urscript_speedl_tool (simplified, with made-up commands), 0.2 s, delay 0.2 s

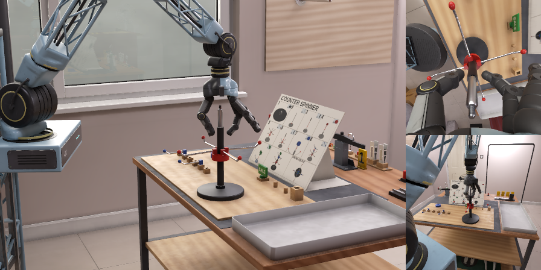R 55 471 2020, 1 100 0, 100 -1 5, 38, tips 0 -32 176, 30 119 162, 0 29 178, -30 116 164. Base. Camera 702, 0 24 97, 100 1 0

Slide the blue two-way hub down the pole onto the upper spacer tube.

speedl(in_tool([0.223, -0.001, -0.007, 0.05, 0.01, -0.23]), a=5)
rq_move(148)
set_thumb([0.000, -0.036, 0.000])
set_index([0.000, 0.000, 0.000])
set_middle([0.000, 0.035, 0.000])
set_ring([0.000, 0.000, 0.000])
set_base([0.000, 0.000, 0.00])
